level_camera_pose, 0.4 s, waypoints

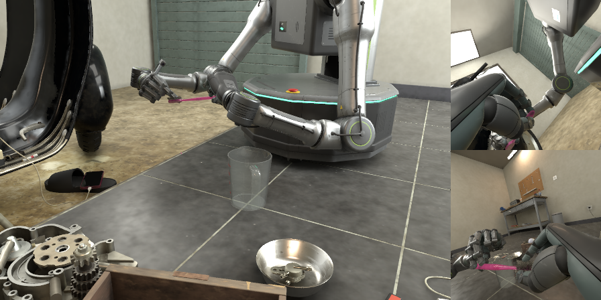R -169 242 1173, 77 47 -43, -21 -46 -87, 7, tips 17 39 148, 18 74 149, 8 53 75, -12 51 67, -26 49 61. L -33 233 1150, -44 49 76, 4 85 -53, 1, tips 18 -45 148, 28 -65 149, 7 -64 149, -12 -49 68, -26 -48 62. Camera 485, 0 34 94, 100 -1 0
R458560543577547457479454413007t500500500i500500500m500500500r500500500l500500500 L492558537456549576504585447001t500500500i500500500m500500500r500500500l500500500

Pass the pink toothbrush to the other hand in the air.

R455558545577547457479454413010t501498500i500502500l501500500 L492558537456549576504585447000t502482493i498510496m499508496r500499498
